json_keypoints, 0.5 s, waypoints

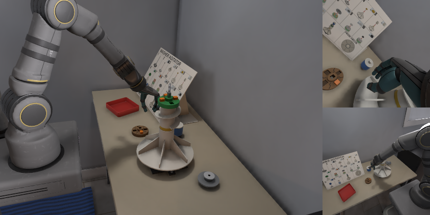R 457 199 164, -1 0 -100, 100 3 -1, 22, tips 13 22 105, 18 57 105, 3 57 105. Base. Camera 193 -678 657, 30 83 -47, 95 -31 5
{"arm": {"points": [457.7, 198.7, 284.1, 436.2, 198.0, 164.2, 477.9, 199.2, 164.0], "thumb": [12.6, 22.4, 104.7], "index": [18.1, 56.8, 105.3], "middle": [3.4, 56.6, 105.1]}, "base": [0.0, 0.0, 0.000]}

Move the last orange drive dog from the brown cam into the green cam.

{"arm": {"points": [440.4, 256.4, 170.4, 419.5, 256.9, 50.4, 461.5, 256.4, 50.5], "thumb": [12.8, 22.1, 104.7], "middle": [3.4, 56.4, 105.0]}, "base": [-0.2, 0.1, 0.000]}
